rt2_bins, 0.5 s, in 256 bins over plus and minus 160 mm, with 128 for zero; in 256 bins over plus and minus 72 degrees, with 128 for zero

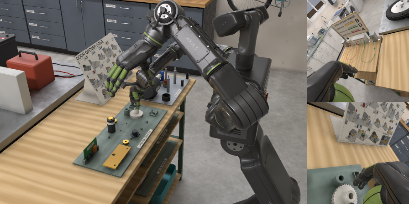R 537 -137 77, 0 1 -100, 71 -71 -1, 35, tips 14 22 124, 24 72 125, 6 72 125, -10 41 66, -22 39 59. L 272 417 507, 0 1 -100, -77 -64 0, 96, tips 15 12 123, 21 -106 124, 4 -106 125, -13 -107 122, -28 -104 102. Base. Camera -101 1146 939, 33 -79 -51, -92 -38 -1

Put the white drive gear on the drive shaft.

0 128 127 108 128 128 128 162 128 128 128 128 128 128 128 128 128 128 128 128 128 128 128 128 128 128 128 128 128 0 128 128 128 128 128 128 128 128 128 128 128 128 128 128 128 128 128 128
